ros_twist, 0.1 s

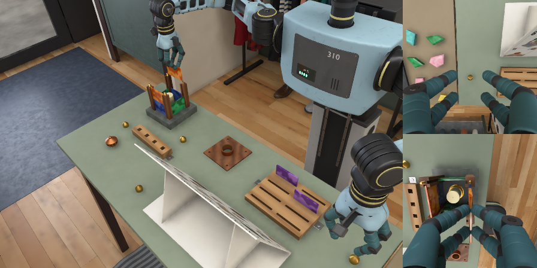R 261 -530 214, -1 1 -100, -100 -5 0, 0, tips 18 -6 131, 19 9 131, -19 9 130, -19 -6 131. L 476 322 252, 0 0 -100, 0 -100 0, 34, tips 19 25 131, 19 -25 131, -19 -25 131, -19 25 131. Base. Camera 902 434 895, -45 -59 -67, -74 67 -10

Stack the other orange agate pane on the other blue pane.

right_twist: {linear: {x: 0.000, y: 0.000, z: 0.000}, angular: {x: 0.00, y: 0.00, z: 0.00}}
right_gripper: {position: 0.000}
right_thumb: {thumb_x: 0.000, thumb_y: 0.000, thumb_z: 0.000}
right_index: {index_x: 0.000, index_y: 0.000, index_z: 0.000}
right_middle: {middle_x: 0.000, middle_y: 0.000, middle_z: 0.000}
right_ring: {ring_x: 0.000, ring_y: 0.000, ring_z: 0.000}
left_twist: {linear: {x: 0.000, y: 0.000, z: 0.000}, angular: {x: 0.00, y: 0.00, z: 0.00}}
left_gripper: {position: 0.034}
left_thumb: {thumb_x: 0.000, thumb_y: 0.000, thumb_z: 0.000}
left_index: {index_x: 0.000, index_y: 0.000, index_z: 0.000}
left_middle: {middle_x: 0.000, middle_y: 0.000, middle_z: 0.000}
left_ring: {ring_x: 0.000, ring_y: 0.000, ring_z: 0.000}
cmd_vel: {linear: {x: 0.000, y: 0.000}, angular: {z: 0.00}}
